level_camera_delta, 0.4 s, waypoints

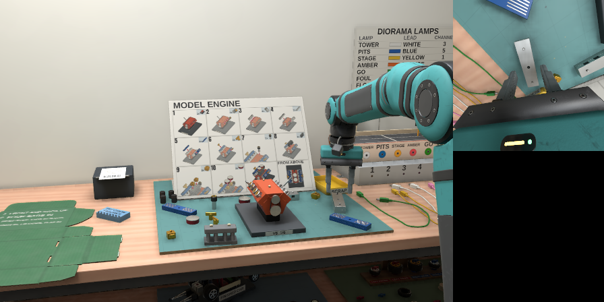R 318 411 1180, 0 100 0, -99 0 16, 48. Camera 473, 0 24 97, 100 1 0

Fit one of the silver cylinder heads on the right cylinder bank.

R500537500500500500500
